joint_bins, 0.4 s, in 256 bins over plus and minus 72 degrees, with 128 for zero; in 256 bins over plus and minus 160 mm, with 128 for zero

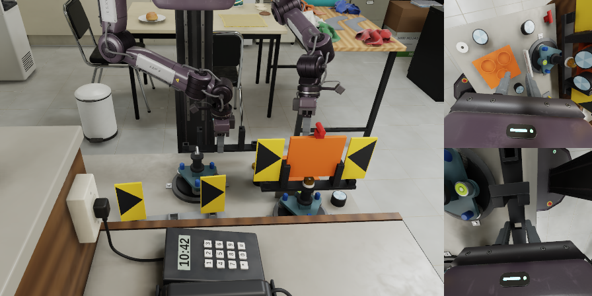R joints 1 7 -66 83 -18 -77 -6, 210 82 66, 0 0 -100, -100 1 0, 32. L joints -40 19 21 119 -47 -51 -66, 308 339 169, 34 0 -94, 88 -35 32, 32. Torso joints 930. Base. Camera 1193 -2 764, -81 7 -58, 7 100 3

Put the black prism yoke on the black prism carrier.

117 126 159 152 112 107 114 0 128 128 128 128 128 128 128 75 128 128 128 128
